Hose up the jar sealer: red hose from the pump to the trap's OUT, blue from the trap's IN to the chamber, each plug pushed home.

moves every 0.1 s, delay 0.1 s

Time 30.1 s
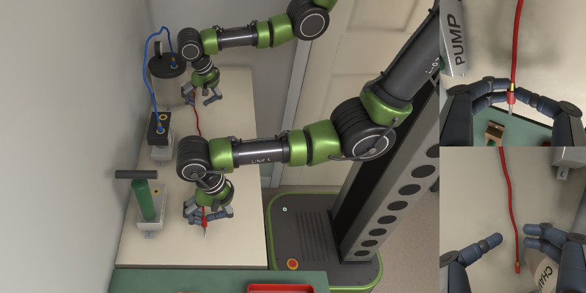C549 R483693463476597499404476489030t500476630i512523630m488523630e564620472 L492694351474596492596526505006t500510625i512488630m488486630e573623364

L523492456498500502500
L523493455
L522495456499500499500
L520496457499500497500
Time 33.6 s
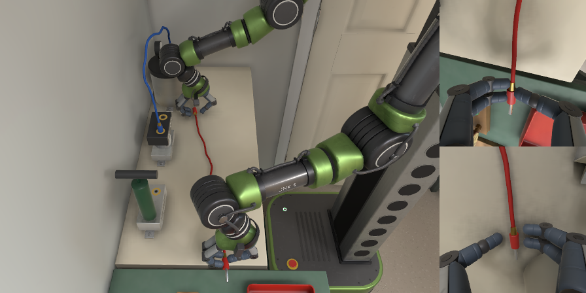C549 R480702461494600501402495483030t500476630i512523630m488523630e544609469 L504691324479597491598522505006t500510625i512488630m488486630e579624359

R501501501
R501503501t500505500m500495500
R502504501t500505500i500495500m500495500
R501504500i500496500m500495500
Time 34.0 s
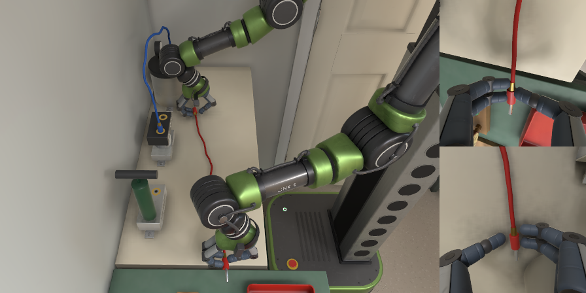C549 R480703462494600501402495483020t500481629i512518630m488518630e544608469 L504691324479597491598522505006t500510625i512488630m488486630e579624359

R501505500t500504501i500495500m500495500
Rt500503501i500495500m500495500
Rt500501502m500499500
Rt500497502i500495501m500501500
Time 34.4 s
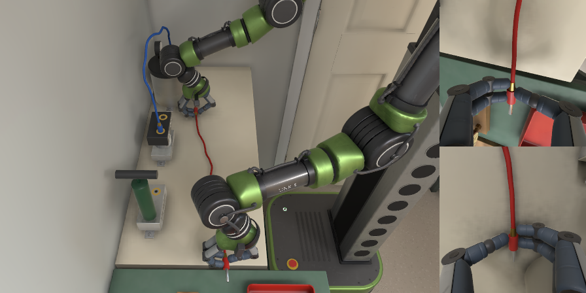C549 R481703461495600501402495483010t500486628i512513630m488514631e543608469 L504691324479597491597522505006t500510625i512488630m488486630e579624359

Rt500504498i500496498m500495497
Rt500511494i500492495m500489494
Rt500516490i500488492m500485492
hold
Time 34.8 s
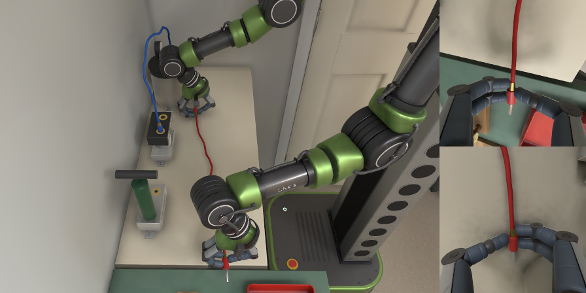C549 R480703461495600501402495483008t500487627i512511630m488513630e542608469 L504691324479597491598522505006t500510625i512488630m488486630e579624359

hold
R502499501
R502496501 L501498500500500501500
R502493501499500501500 L500496501499500506500
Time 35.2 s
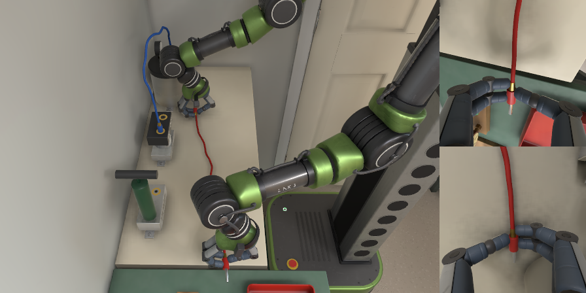C549 R480703461494600501402494483007t500488626i512511629m488513630e543608469 L504691324479597491598522505006t500510625i512488630m488486630e579624359

R502490501497500502500 L500494501499500511500
R503488501492500507500 L500492501503500516500
R505486502487501511500 L500491501508500518500
R506485502483501514500 L499490501512500519500
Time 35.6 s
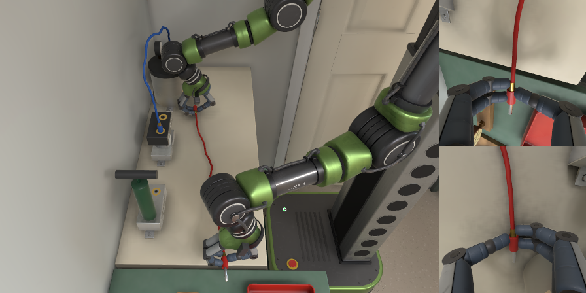C549 R480701461490599496402490484007t500488626i512511630m488513630e547611470 L503689324467594492594533505006t500510625i512488630m488486630e584625361

R505484501482502516500 L499491501514500519500
R504485501481503516500 L498491501514499519500
R503486500481504516500 L497492502515498519500
R503486500481504515500 L497492503515497519500
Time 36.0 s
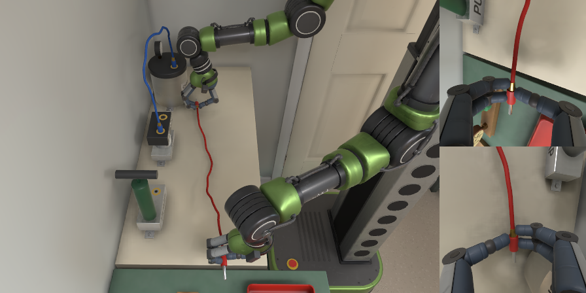C549 R481696461475595479404472489007t500488626i512511630m488513630e563619475 L502687325450586505586549511006t500510625i512488630m488486630e590625363

R503486499481505515500 L497492503515496518500
R503486499481506515500 L497491504515495518500
R503486499481507515500 L497492504515495518500
R503486498481508514500 L496492505516494518500
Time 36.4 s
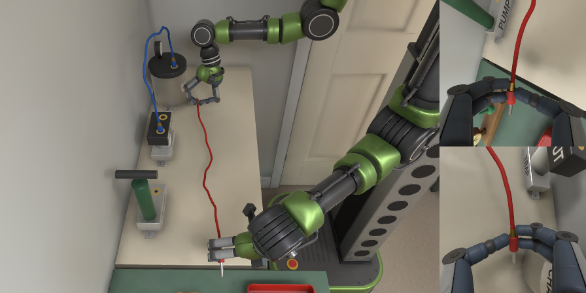C549 R482691460456580460412454504007t500488626i512511630m488513630e574623478 L500683327431570517572564526006t500510625i512488630m488486630e594625365

R503485497480508513500 L495492506516493517500
R502485496480509513500 L495493507517492516500
R502485496480510512500 L495493509517491516500
R502485495481510512500 L494492509517491516500
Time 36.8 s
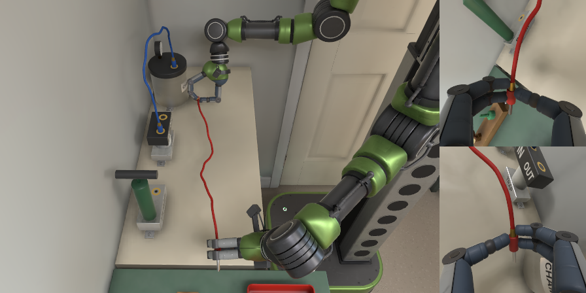C549 R482686459441562449421444524007t500488626i512511630m488513630e584624479 L498681329417552523556570544006t500510625i512488630m488486630e596625366

R502485494481511511500 L493492511517490515500
R501484493481511510500 L493492512517489514500
R500484492480512509500 L493493514517489514500
R500484491480512509500 L491493515517488513500
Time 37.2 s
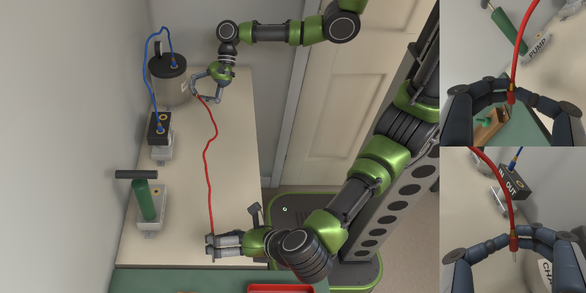C549 R482681457429545446431442543007t500488626i512511630m488513630e591625478 L495678332409535521540568561006t500510625i512488630m488486630e598625368

R499483490480513508500 L490493516518488512500
R499483489481513507500 L489493518519488511500
R498482487481513506500 L489493519519488511500
R497482486481513505500 L487493522519487510500
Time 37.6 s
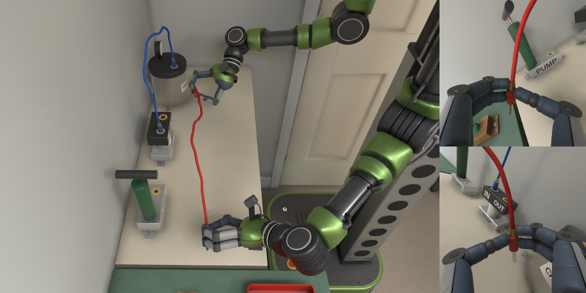C549 R481675454418525449444449565007t500488626i512511630m488513630e597625477 L492676337403518513522558578006t500510625i512488630m488486630e601625371

R496481484480513504500 L485493525519487509500
R495480482480513503500 L483493528519487508500
R493479480480513503500 L481493531520487507500
R490478477481513502500 L477494536520487506500
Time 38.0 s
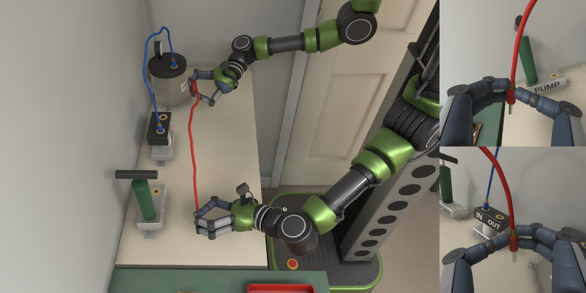C549 R478668448409510460459465584007t500488626i512511630m488513630e602625476 L485673345400505499501539592006t500510625i512488630m488486630e605625372

R487477473481512501500 L473495541521488504500
R481477469482510500500 L466496547520489503500
R476478467483509499500 L460498551518491502500
R468483467487506499500 L454502551514494500500
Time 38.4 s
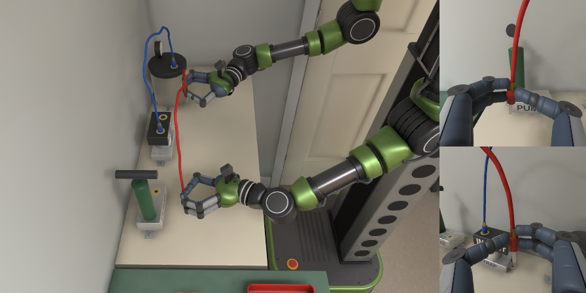C549 R474661441405502470470481594007t500488626i512511630m488513630e603625477 L478671356401502487488518598006t500510625i512488630m488486630e607625370

R464488470490504499500 L451506547510497499500
R463494478 L454507536
R468499487 L462507523503500499500
R479501494 L477504512
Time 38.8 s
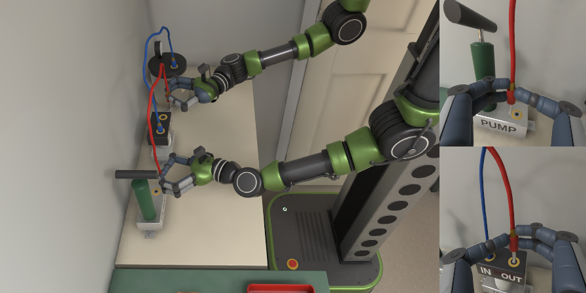C549 R461657430403499476476494597007t500488626i512511630m488513630e592625476 L460673373402504481482505598006t500510625i512488630m488487630e594625366

L490501505
hold
hold
hold
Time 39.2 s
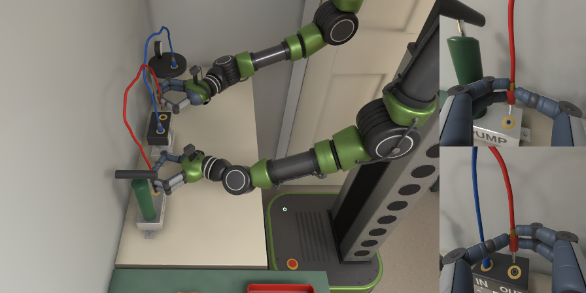C549 R457657429403499476476495597007t500488626i512511630m488513630e586625475 L456674375402505482482504598006t500510625i512488630m488487630e588625366

hold
hold
hold
R500500500 L500500499
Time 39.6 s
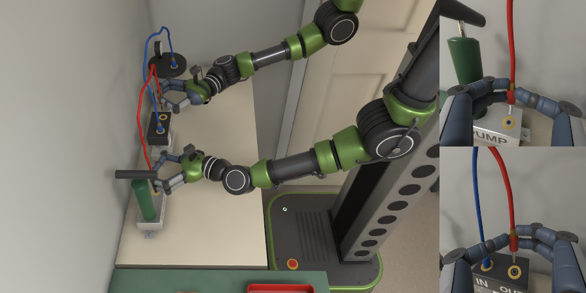C549 R457657429403499476476495597007t500488626i512511630m488513630e586625475 L456674375402505482482504598006t500510625i512488630m488487630e587625366

R500500500
hold
hold
hold
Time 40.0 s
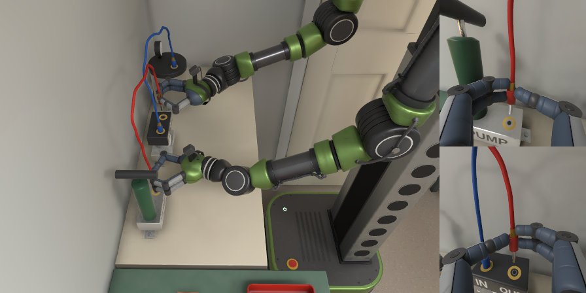C549 R457657429403499476476495597007t500488626i512511630m488513630e586625474 L456674374402505482482504598006t500510625i512488630m488487630e587625366

hold
R502503500500500499500 L501504500500500498500
R502506500501500499500 L502508500500500497500
R502510500 L502512500
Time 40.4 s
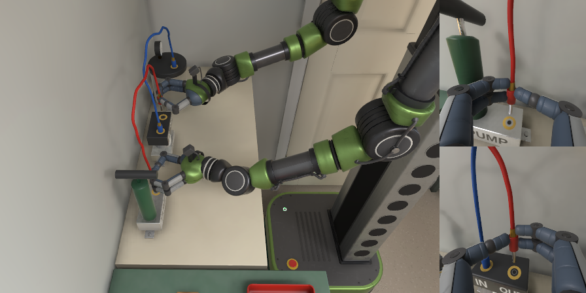C549 R457658429403500476476495597007t500488626i512511630m488513630e586625474 L455675374402506482482504598006t500510625i512488630m488487630e587625366

R502511500 L502512499
R501510500 L501511500
R501509500 L501509500
R501507500 L500507500
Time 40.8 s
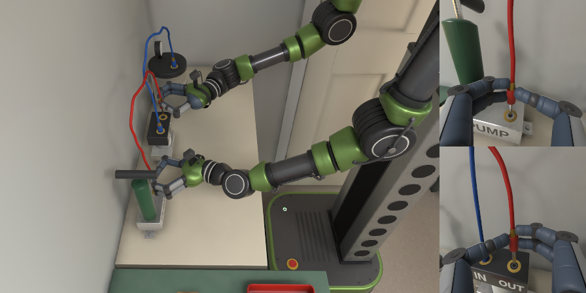C549 R457661429403500476476494597007t500488626i512511630m488513630e585625474 L456679374402507482482504598006t500510625i512488630m488487630e585625366

R501506500 L501505500
R501505500 L501505500
R501504500 L501505500
hold
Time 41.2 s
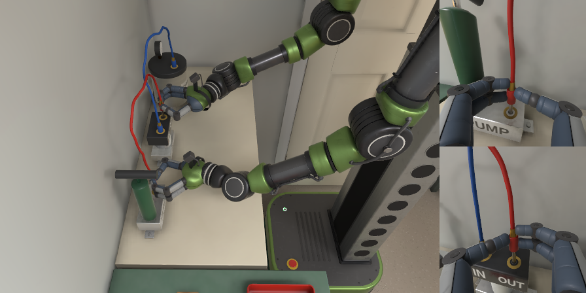C549 R457664429403500476476494597007t500488626i512511630m488513630e583624474 L456681374402507482482505598006t500510625i512488630m488487630e583625366

R501501500
hold
hold
hold
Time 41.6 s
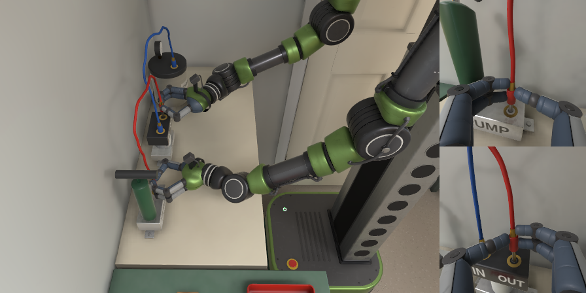C549 R457664429403500476476494597007t500488626i512511630m488513630e583624474 L456682374402508482482505598006t500510625i512488630m488487630e582624366

hold
L502499501
R502499501
hold
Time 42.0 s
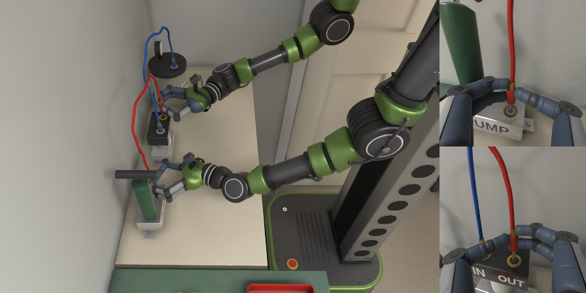C549 R457664429403500476476494597007t500488626i512511630m488513630e583624474 L456682374402508482482505598006t500510625i512488630m488487630e582624366

hold
R502499500
hold
hold
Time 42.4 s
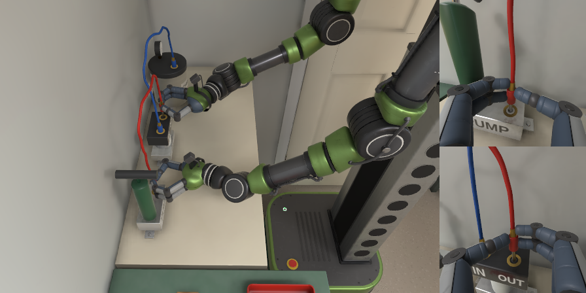C549 R457664429403500476476494597007t500488626i512511630m488513630e583624474 L456682374402508482482505598006t500510625i512488630m488486630e582624366

hold
hold
R501501500t500520485i500483489m500481488 L502500500t500481486i500518488m500519488
R501503501t500521484i500482488m500479487 L502501500t500480485i500519487m500520487
R501505501t500521483 L502504500m500521487
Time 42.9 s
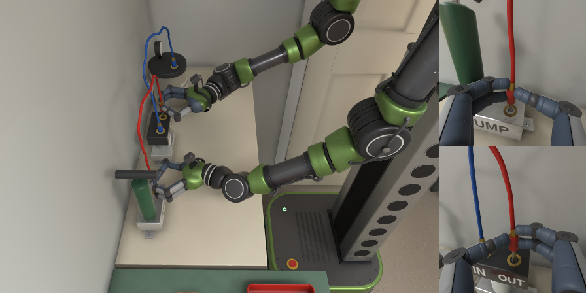C549 R457664429403500476476494597007t500489626i512511629m488513630e583624474 L456682374402507482482505598005t500510625i512489630m488486630e582624366

R501506501i500481487m500479486 L501505500i500520487
R501507500 L501507500
R501508500 L501509500
R501509500501500500500 L502511500499500499500
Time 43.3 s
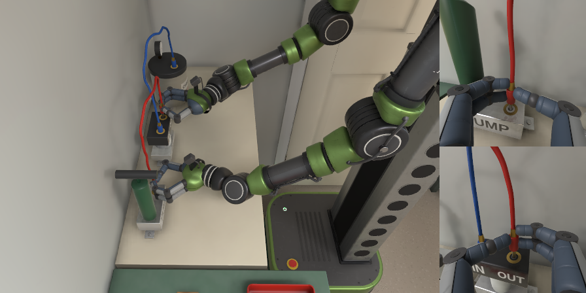C549 R457666429403500476476494597006t500490624i512512629m488513631e582624474 L456683374402507482482505598005t500509624i512488630m488486631e581624366

R501512501502500500500 L502512500498500499500
R501514501t500519487m500478485 L501512500
R502516502502500499500 L501515500498500499500
R502516502502500499500 L502517499
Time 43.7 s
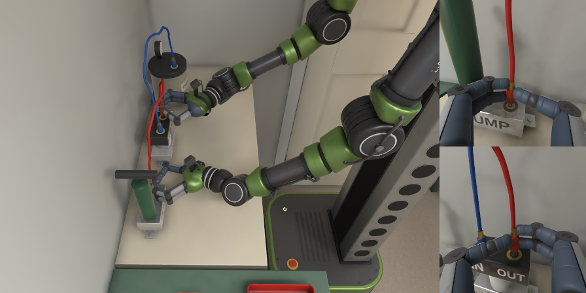C549 R457668429403499476476493597005t500491623i512512630m488513631e579624473 L456685374402507482482506598004t500509624i512488630m488486631e578624366

R502518502 L503519499
R502521502 L502516499
R502523502 L502516499
R502520502
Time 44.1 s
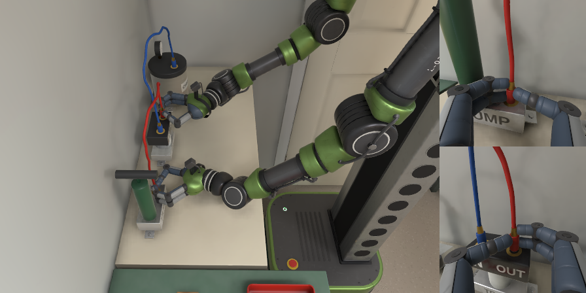C549 R457671429403500476476491597005t500491623i512512631m488513632e577623473 L456688374402506482482507598004t500509624i512488630m488486631e574623366

hold
hold
hold
R503509502 L502510499
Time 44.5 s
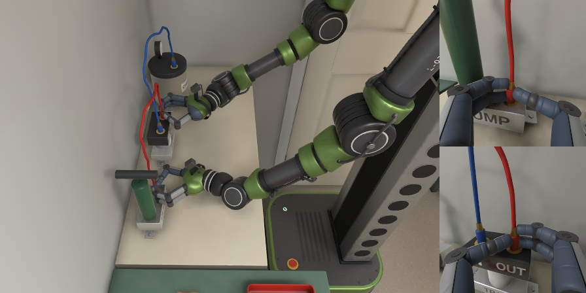C549 R457672429403499475476491597005t500491623i512513631m488513632e575623472 L456688374402506482483507598004t500509624i512488630m488486631e572622366

R503504502 L502505499
R502500502 L502501500
R503497502 L502497500
hold
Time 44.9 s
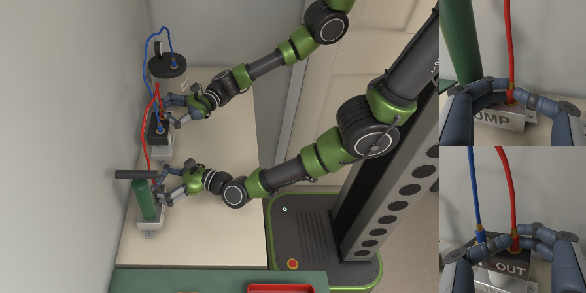C549 R457671429403501476476491597005t500491623i512512631m488513632e578624473 L456688374402508482482507598004t500509624i512488630m488486631e575623366

L502497500499500500500
hold
Ri500479486m500477484 Lt500481486m500521486
R502497502500500501500
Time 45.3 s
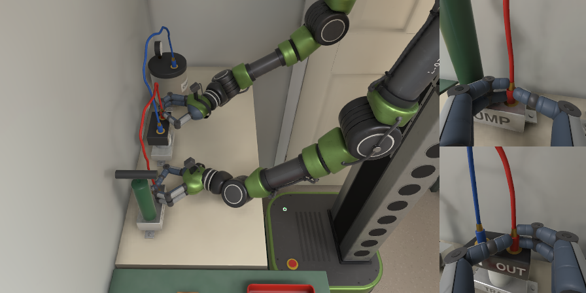C549 R457671429403501476476491597005t500491623i512512631m488513632e579624473 L456688374402508482482507598004t500509624i512488630m488487631e578624366

hold
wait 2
R502499502t500516489i500481487m500480485 L502499500t500483488i500518488m500519487
Rt500505498i500492494m500491492 Lt500495497i500507495m500508494
Rt500490505i500506499m500505498 L502500500t500509504i500494499m500495499
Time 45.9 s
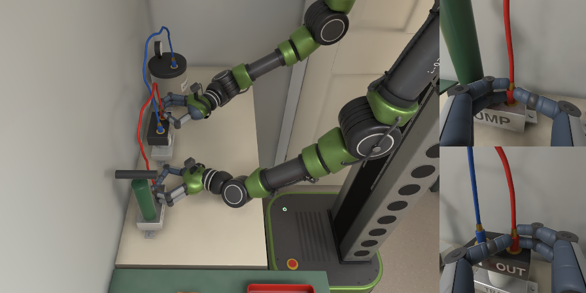C549 R457671429403500476476491597005t500491623i512512631m488513632e579624473 L456688374402508482482508598004t500509624i512488630m488487631e578624366

R504499502t500485506i500510500m500510499 L503499500t500515505i500489500m500490500
R512497504t500484506i500511500m500510499 L511497502t500516505i500488500m500489500
R521495506 L521494504i500492501m500492500
R536488509t500497501i500503500m500503500 L536487505500499499500t500504501i500497500m500497500
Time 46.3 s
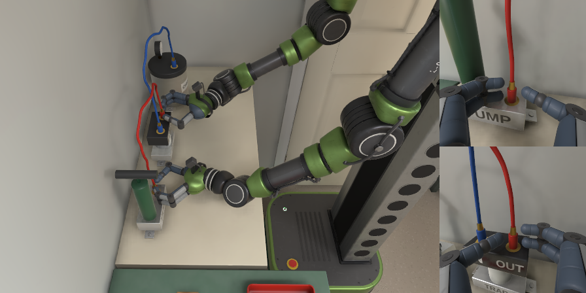C549 R458671429403500476476491597025t500479629i512520630m488521631e580624473 L457687374402507482482508598025t500521629i512480630m488479631e579624366

R548481513 L548479504t500499500
R555474516 L555472500500498500500m500501500
R554470518m500499500 L555468496t500499500
R544471516 L545469493
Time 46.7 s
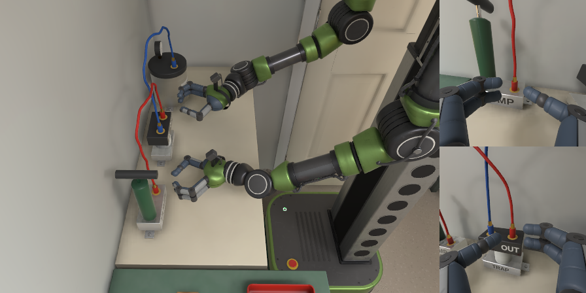C549 R474665434403501476476491597031t500475630i512523631m488524631e598625477 L472681375402509480481508598030t500524630i512477630m488476630e598625366

R532476513 L532475492500499500500
R518485507 L518484494
hold
R502497501
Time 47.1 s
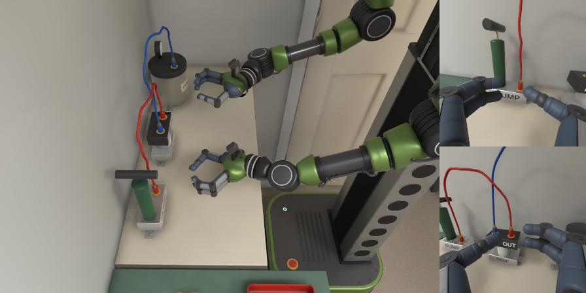C549 R484658438403501476476491597031t500475630i512523631m488523631e613624479 L483673373403509480480508598030t500524630i512477630m488477630e615624366

hold
hold
hold
hold
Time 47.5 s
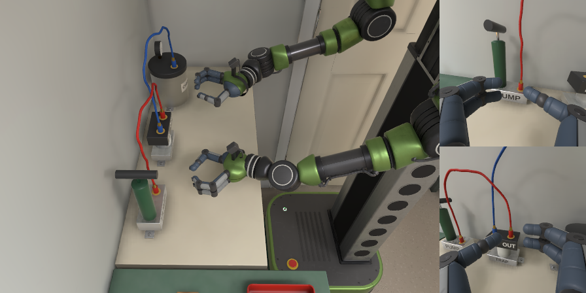C549 R484657438403500476476491597031t500475630i512523631m488523631e614624479 L483673373403509479480508598030t500524630i512477630m488477630e616623366

hold
R501500500
hold
hold
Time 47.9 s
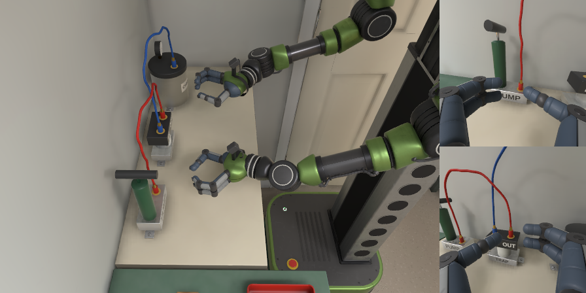C549 R484657438403500476476491597031t500475630i512523631m488523631e614624479 L483673373403509479480508598030t500524630i512477630m488477630e616623366

hold
hold
hold
hold
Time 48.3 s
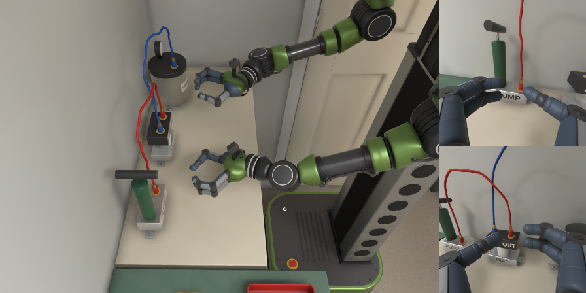C549 R484657438403500476476491597031t500475630i512523631m488523631e614624479 L483673373403509479480508598030t500524630i512477630m488477630e616623366

done
